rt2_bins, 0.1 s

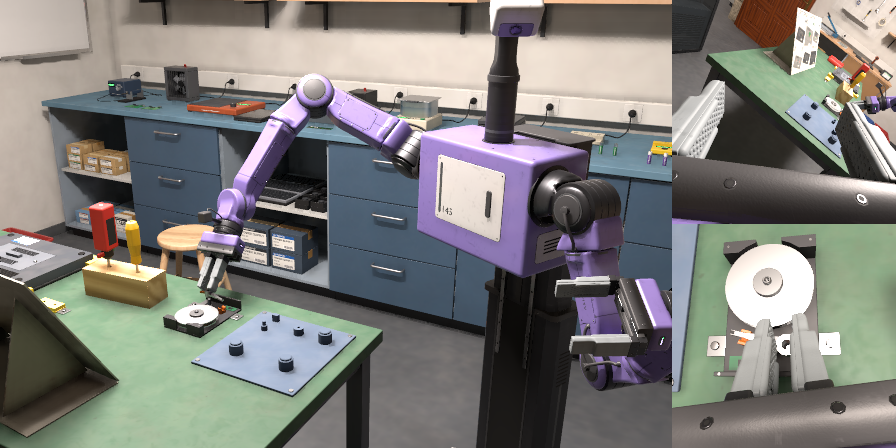R 595 -341 54, 58 40 -71, 57 -82 0, 16. L 368 456 257, 78 -62 -7, -56 -75 36, 94. Base. Camera 1106 973 698, -52 -79 -34, -84 55 0

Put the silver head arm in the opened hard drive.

0 128 128 126 128 128 128 230 128 128 128 128 128 128 0 128 128 128
